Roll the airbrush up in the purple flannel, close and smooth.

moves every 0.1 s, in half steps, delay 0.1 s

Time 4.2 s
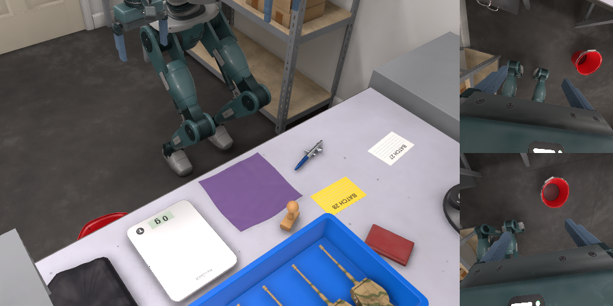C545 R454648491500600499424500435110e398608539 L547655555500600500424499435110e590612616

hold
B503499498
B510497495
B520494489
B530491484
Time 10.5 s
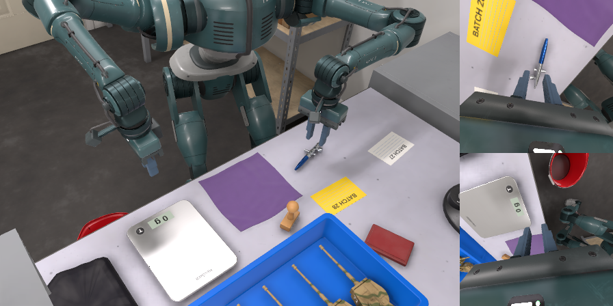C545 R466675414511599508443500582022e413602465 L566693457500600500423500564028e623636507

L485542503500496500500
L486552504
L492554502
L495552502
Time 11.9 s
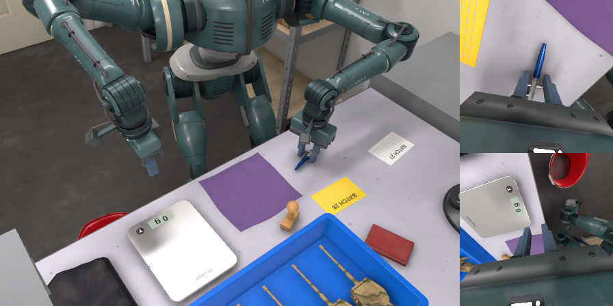C545 R466675414511599508443500582022e413602465 L563710458500600500422500562028e621645505

hold
L503506499
hold
hold
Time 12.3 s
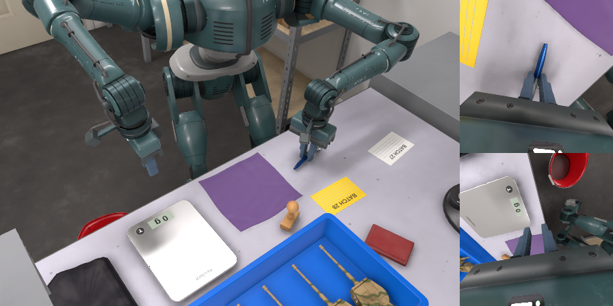C545 R466675414511599508443500582022e413602465 L562710458500600500422500562013e621646505

L503500499
L503480499
L497456496
L479440484500504500500
L457440470500508500500
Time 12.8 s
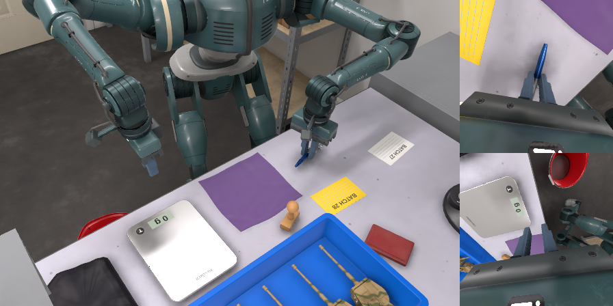C545 R466675414511599508443500582022e413602465 L563706458500600500422500562012e621643505

L432460449501514498500
L411480434500518500500e413488430
L403492427500520500500e399492434
L403494427498520499500e394494443
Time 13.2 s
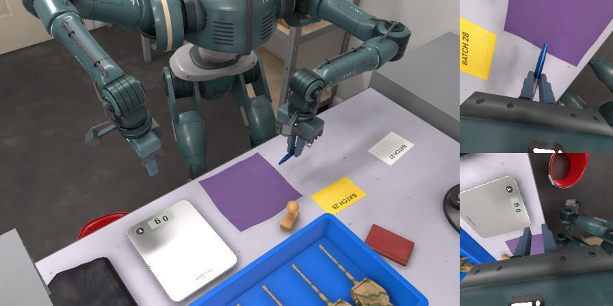C545 R466675414511599508443500582022e413602465 L548697448500600501428500570012e608639494

L406494431497520501500
L415494438497518501500
L435496451500514500500
L456498467500510500500
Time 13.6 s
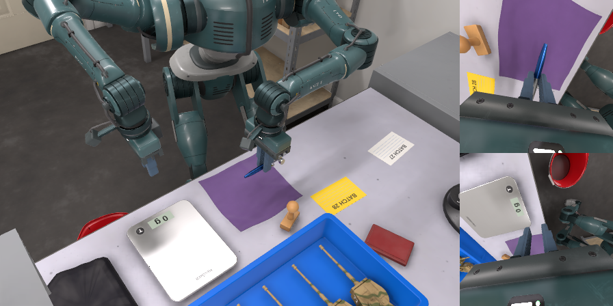C545 R466675414511599508443500582022e413602465 L528695433500600500439500579012e585639483

L480498482
L494500494
hold
hold
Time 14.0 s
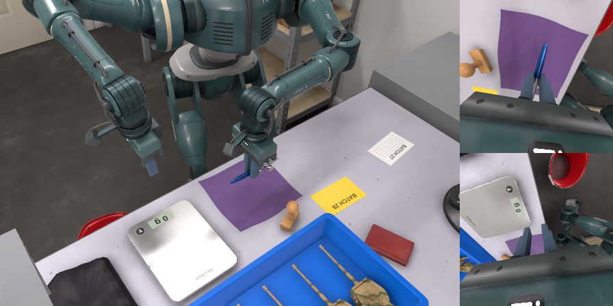C545 R466675414511599508443500582022e413602465 L522695429500600500443500582012e576639482

L498514499
L494530499
L490540497
L489540499
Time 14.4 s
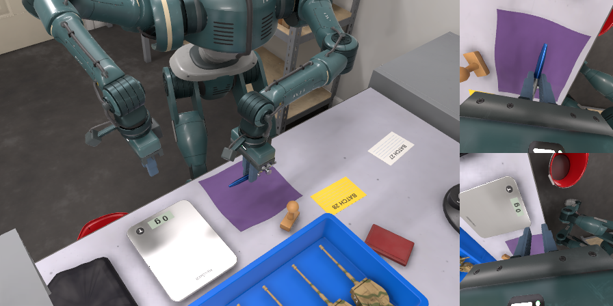C545 R466675414511599508443500582022e413602465 L521699429500600501443500582012e575641481

L489538499
L494536499
L496530500e496510503
L497524501500500500513e496506500
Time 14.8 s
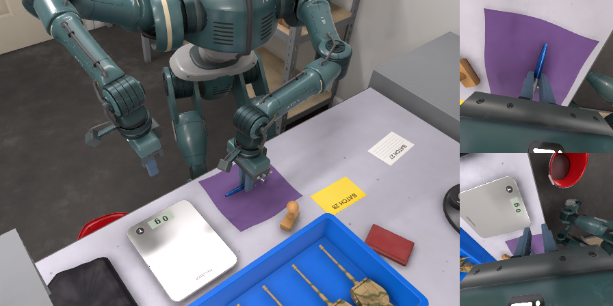C545 R466675414511599508443500582022e413602465 L519708429500600500443500582012e573646481

L498512499
L498504499
hold
L500498500
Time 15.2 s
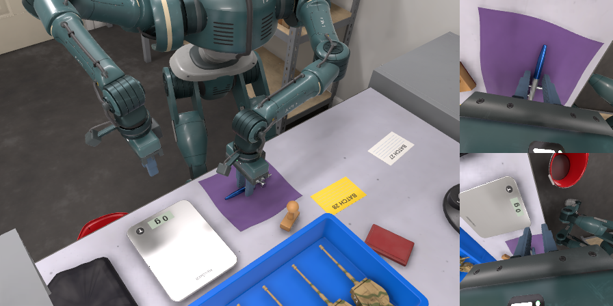C545 R466675414511599508443500582022e413602465 L519710429500600500443500582025e572647481

L500480500
L502462505499500502497
L506460526496500503500
L512468550495500504500
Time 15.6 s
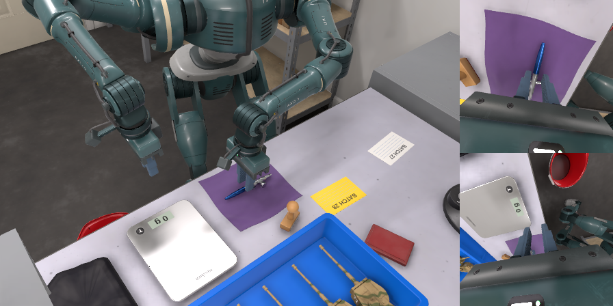C545 R466675414511599508443500582022e413602465 L519705430499600500443500582022e573645481

L516478568495500509500
L517486578495500509500e582494524
Re500500500 L519492583495500509500e577494526
L517494582495500509500e569500528
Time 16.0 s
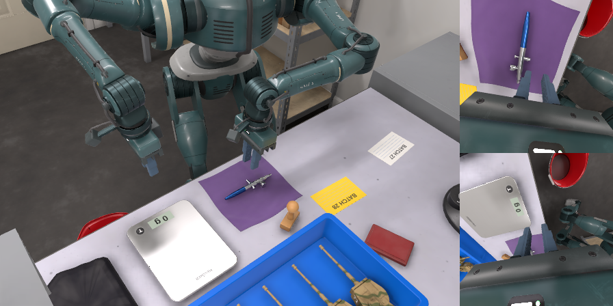C545 R466675414511599508443500582022e413601465 L522700445494600495443501582022e589642485

Re499506502 L514502567496500507500e553504524
L507504545497500505500
L506508523501500503500
hold
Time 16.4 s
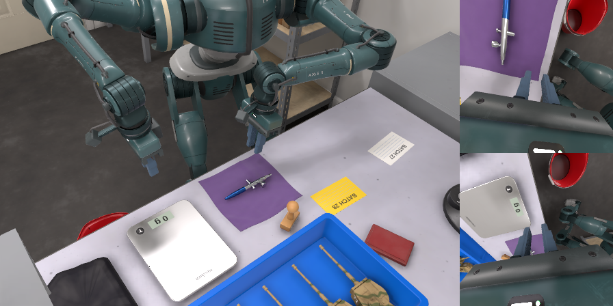C545 R466675414511599508443500582022e413602465 L525700457489599492443500582022e601643490

hold
hold
hold
R496500500500502500500
R487498500500504500500
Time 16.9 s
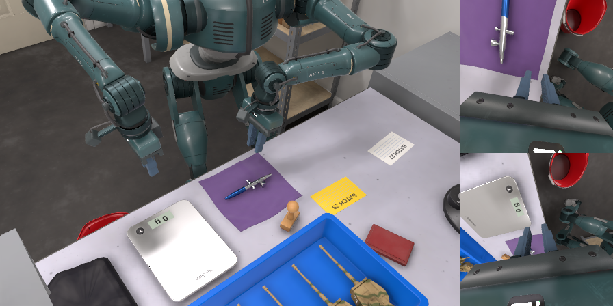C545 R466675414511599508443500582022e413602465 L525700457489599492443500582022e602643490

R475496500500506500500
R465496502499510502500
R458496502499514502500
R451498506500516500500e470508527
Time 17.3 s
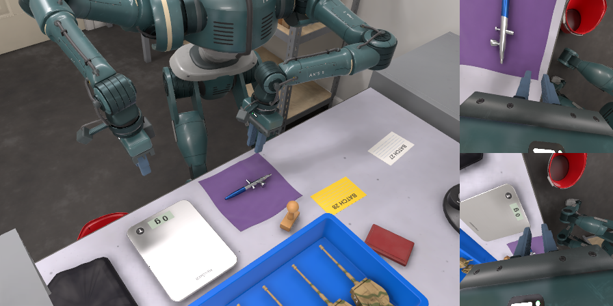C545 R461675414511599507447500585022e410603468 L525700457489599492443500582022e602643490

R448502508500516500500e467510532
R446506512500518500500e461518534
R446510516501520498500e459526534
R450514521502520496500
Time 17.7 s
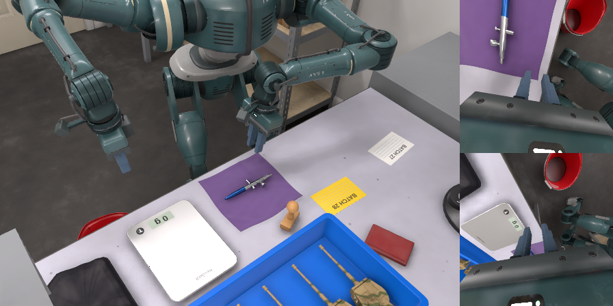C545 R450675416513599505459501591022e402606474 L525700457489599492443500582022e602643490

R456522522505518496500
R464528524506518494500
R474534527508516493500e468554526
R487538527508512493500e471564521
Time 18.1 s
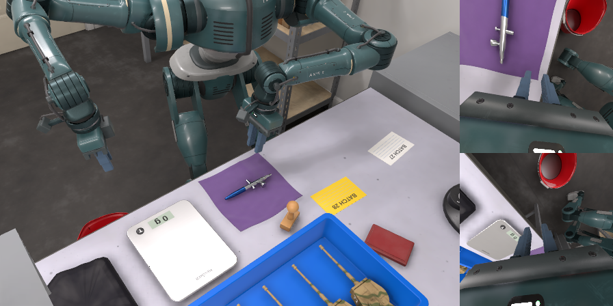C545 R440679420518598505473500596022e393615482 L525700457489599492443500582022e602643490

R504544527509510491500e477568513
R518544526509506491500e486566504
R532544524509502491500e490574497
R546540520507500490500e500572487
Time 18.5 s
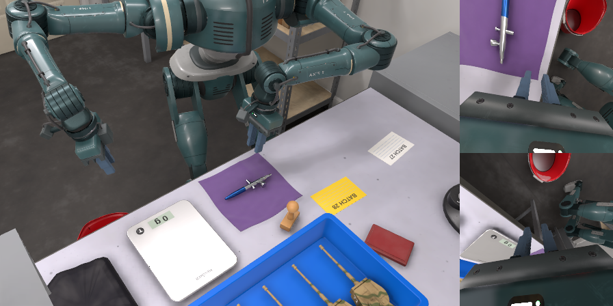C545 R441690427525596511480494598022e388634484 L525701457489599492443500582022e602643490

R561534517507496492500e507570479
R567530516505492496500e516564470
R575522513502488496500e524556463
R578516511501484498500e529548459
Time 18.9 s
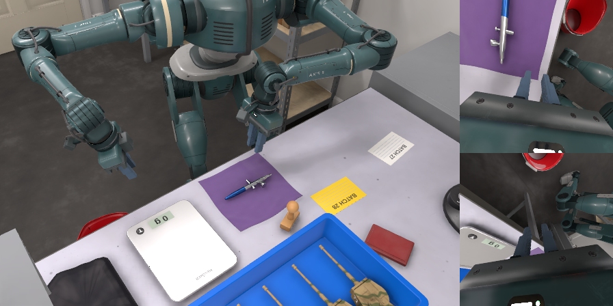C545 R452696430530594516477491597022e390645480 L525700457489599492443500582022e602643490

R580508512500482500500e536540454
R578502511497482501500e539530453
R575498509495482504500e543520450
R567492507493484505500e544512453
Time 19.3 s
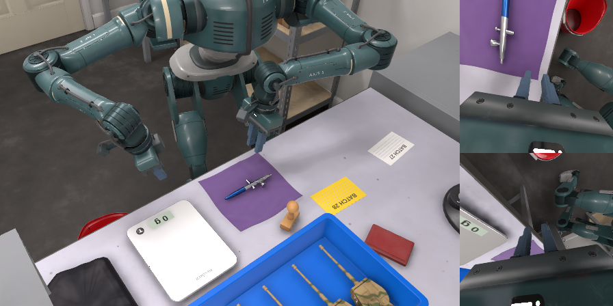C545 R469699433528594519464492593022e398654470 L525700457489599492443500582022e602643490

R562490506490484506500e541508458
R557488508490484506500e540500460
R549488506490484506500e538494464
R541488504489486508500e536490467
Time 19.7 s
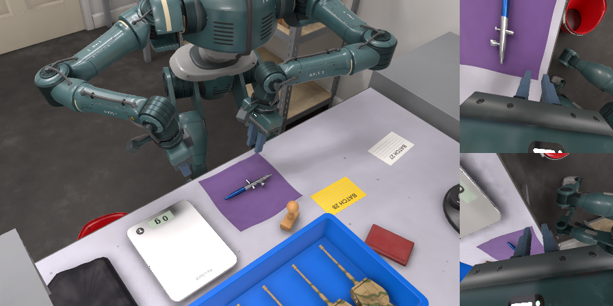C545 R483697434521597516453495588022e407655460 L525700457489599492443500582022e602643490

R534488505492490507500e530490473
R528488504493492505500e526486478
R521490502493492505500e521488482
R515492501494494503500e516492488
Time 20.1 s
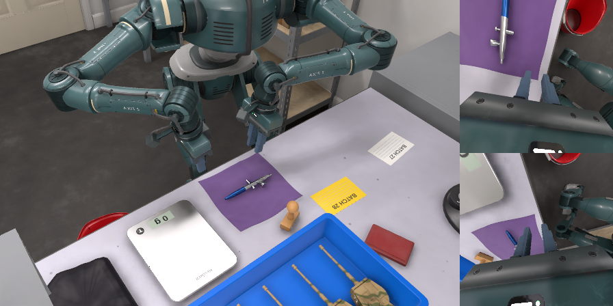C545 R491694435514598511446498584022e414653454 L525700457489599492443500582022e602643490

R511496501496496503500e511496492
hold
hold
hold
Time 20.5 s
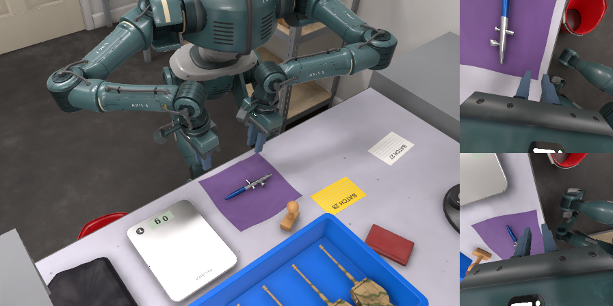C545 R493693435511599508443500582022e417652452 L525700457489599492443500582022e602643490

R500502500 L500502500
R503520499 L501518503
R504540500 L501536503
R507554499 L503544504
R507558499497500501500 L502542505
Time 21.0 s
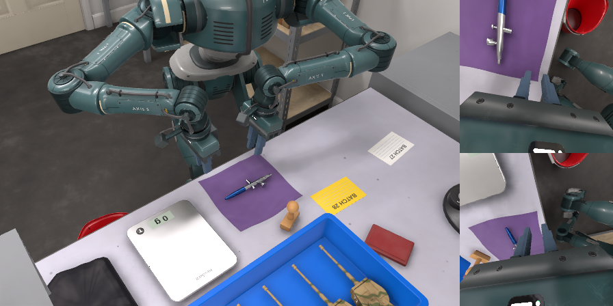C545 R494698435512599508443500582022e417654452 L525704458489599492443500582022e602645490

R506556501 L501530503
R504544500 L500514500
R503526499
R501510498 L500508500
